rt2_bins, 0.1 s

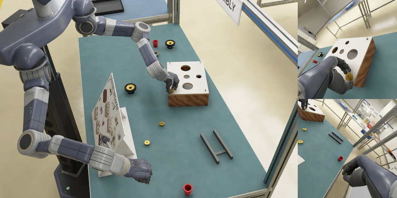R 590 -402 1063, 0 0 -100, 77 64 0, 0, tips 15 43 124, 24 50 125, 6 51 125, -10 41 60, -21 41 55. L 523 229 936, 1 0 -100, -29 -96 0, 27, tips 15 -25 124, 24 -67 125, 6 -68 125, -10 -41 66, -22 -39 59. Base. Camera 858 -915 2012, -28 67 -69, 94 34 -5

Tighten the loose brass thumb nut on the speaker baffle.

0 128 128 128 128 128 128 255 128 128 128 128 128 128 128 128 128 128 128 128 128 128 128 128 128 128 128 128 130 183 128 128 128 128 128 128 128 128 128 128 128 128 128 128 128 128 128 128
